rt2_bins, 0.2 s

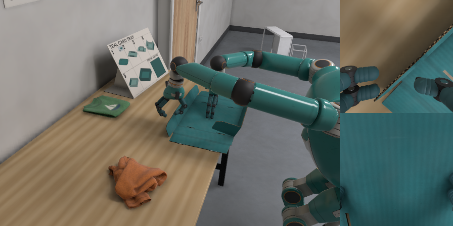R 559 -98 816, 0 0 -100, 2 100 0, 126, tips 0 -75 146, 12 74 146, -12 74 147. L 712 131 872, 14 0 -99, -79 -60 -11, 38, tips 0 28 129, 12 -27 131, -12 -26 131. Base. Camera 383 1286 1548, 24 -84 -48, -96 -29 3

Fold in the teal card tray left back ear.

0 128 128 128 128 128 128 17 128 128 128 128 128 128 128 128 128 128 128 121 128 128 128 179 128 128 128 128 128 128 128 128 128 128 128 128
